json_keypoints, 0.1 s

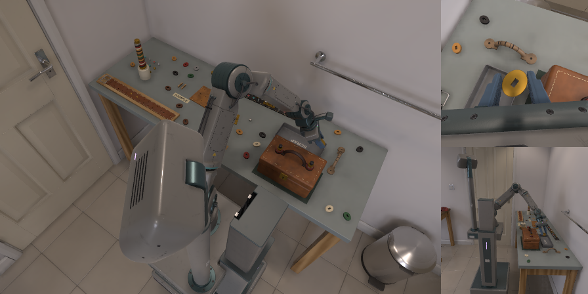R -156 -562 150, -55 -30 -78, -49 87 1, 38. Base. Camera -203 275 1118, 31 -47 -82, -81 -59 3
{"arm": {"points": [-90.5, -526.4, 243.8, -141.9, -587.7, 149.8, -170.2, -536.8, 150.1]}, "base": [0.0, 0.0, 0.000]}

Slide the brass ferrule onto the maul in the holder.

{"arm": {"points": [-42.7, -502.8, 262.7, -93.8, -562.4, 168.7, -119.4, -520.6, 169.0]}}
